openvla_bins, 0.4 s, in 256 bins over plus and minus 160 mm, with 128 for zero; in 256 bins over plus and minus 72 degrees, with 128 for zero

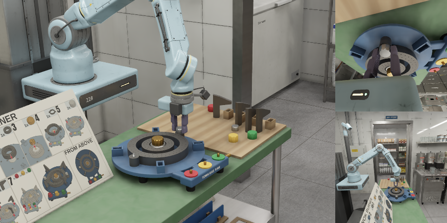R 46 51 1678, 4 93 37, 80 19 -57, 25. Base. Camera 746, -4 -93 -37

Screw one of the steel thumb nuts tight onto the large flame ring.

121 130 125 131 205 158 2 128 128 128
